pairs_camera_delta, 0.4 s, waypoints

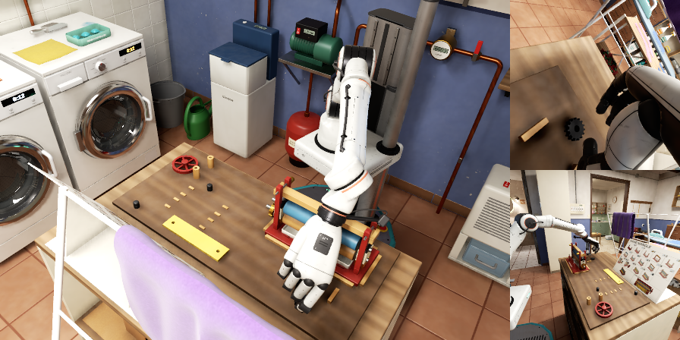R 112 285 985, -27 68 68, -31 61 -73, 29, tips 23 31 155, 23 102 157, 9 62 106, -14 57 94, -30 55 85. Base. Camera 909, 2 -77 -64

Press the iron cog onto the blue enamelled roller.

position x=-2 y=+5 z=+5 rotation rx=+1.4 ry=+5.0 rz=+10.0 grip=+1 thumb thumb_x=+0 thumb_y=+0 thumb_z=+0 index index_x=+0 index_y=+0 index_z=+0 middle middle_x=+0 middle_y=+0 middle_z=-1 ring ring_x=+0 ring_y=+0 ring_z=+0 little little_x=+0 little_y=+0 little_z=-1 | base forward=+0 left=+0 turn_left=+0.0
